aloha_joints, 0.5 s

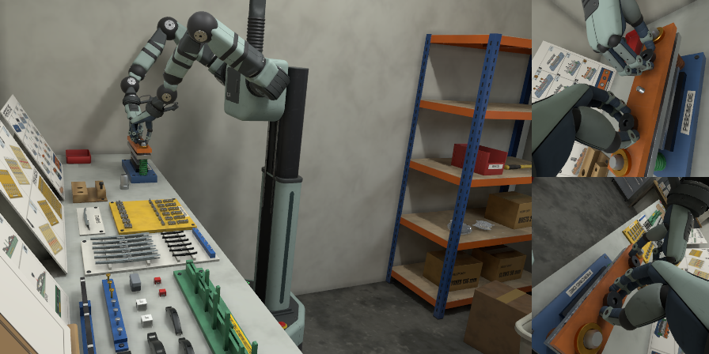R joints 129 16 10 103 -22 -28 -87, 462 -109 137, 1 1 -100, -1 100 1, 21, tips 14 21 105, 20 54 105, 5 55 106, -8 35 48. L joints 125 9 44 116 25 18 -25, 463 -6 137, 0 0 -100, -82 57 0, 21, tips 12 -22 104, 20 -56 105, 5 -56 106, -8 -36 47. Torso joints 801. Base. Camera 733 1627 470, -41 -87 -26, -91 41 8
[2.178, 0.155, 0.763, 2.027, 0.443, 0.318, -0.443, 0.26, 0.012, -0.022, 0.104, 0.020, -0.056, 0.105, 0.005, -0.056, 0.106, -0.008, -0.036, 0.047, 2.252, 0.282, 0.175, 1.806, -0.382, -0.492, -1.510, 0.26, 0.014, 0.021, 0.105, 0.020, 0.054, 0.105, 0.005, 0.055, 0.106, -0.008, 0.035, 0.048, 0.801, 0.000, 0.000, 0.000]

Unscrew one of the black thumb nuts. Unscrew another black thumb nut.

[2.117, -0.200, 0.966, 1.837, 1.188, 0.139, 0.725, 0.08, 0.013, -0.034, 0.101, 0.019, -0.051, 0.104, 0.005, -0.048, 0.103, -0.008, -0.035, 0.048, 2.076, 0.066, 0.144, 1.378, -0.593, -1.151, -1.971, 0.07, 0.012, 0.033, 0.101, 0.019, 0.049, 0.104, 0.005, 0.048, 0.103, -0.008, 0.036, 0.047, 0.802, 0.000, 0.000, 0.000]
